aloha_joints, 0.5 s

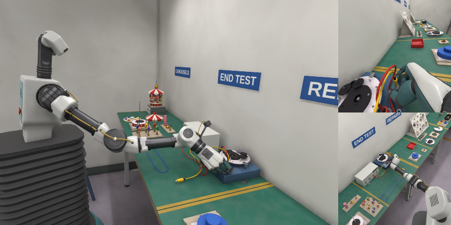R joints 48 43 45 -9 -52 111, 567 -760 848, 67 -25 -70, -34 -94 0, 0, tips 24 41 105, 18 63 109, 7 45 62, -10 43 56, -22 42 51. Torso joints 225. Base. Camera -118 -1174 1281, 63 74 -25, 77 -64 3
[0.843, 0.751, 0.792, -0.162, -0.899, 1.939, 0.00, 0.024, 0.041, 0.105, 0.018, 0.063, 0.109, 0.007, 0.045, 0.062, -0.010, 0.043, 0.056, -0.022, 0.042, 0.051, 0.225, 0.000, 0.000, 0.000]

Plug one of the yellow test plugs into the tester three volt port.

[0.824, 0.757, 0.828, -0.132, -0.933, 1.932, 0.01, 0.022, 0.064, 0.085, 0.025, 0.030, 0.085, 0.007, 0.045, 0.062, -0.010, 0.043, 0.056, -0.022, 0.042, 0.051, 0.224, 0.000, 0.000, 0.000]
